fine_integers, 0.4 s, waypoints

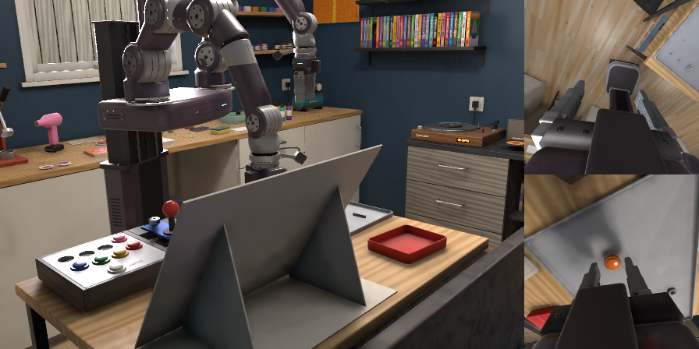R 456 -335 870, 0 0 -100, -83 56 0, 47. L 379 190 1087, 0 0 -100, 0 -100 0, 94. Base. Camera 886 -1358 1263, -38 89 -25, 92 39 -3
45559,-33466,87044,14760,-27727,70,4687,37928,19000,108714,-31399,2,19,9400,0,0,0

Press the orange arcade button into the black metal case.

45614,-33140,86202,14774,-27757,94,4687,37968,19018,108693,-31395,1,26,9400,6,6,0
